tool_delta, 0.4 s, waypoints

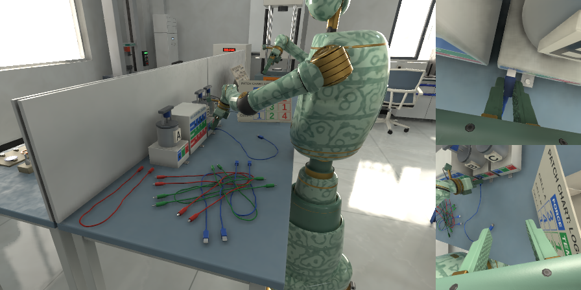R 289 186 1568, -51 75 -41, 3 49 87, 50. L -18 446 1264, -38 92 12, 29 0 96, 14. Base. Camera 499, 0 40 92, 100 -1 0

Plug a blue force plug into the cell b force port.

R500500500 L511500504500501500486 B500500500
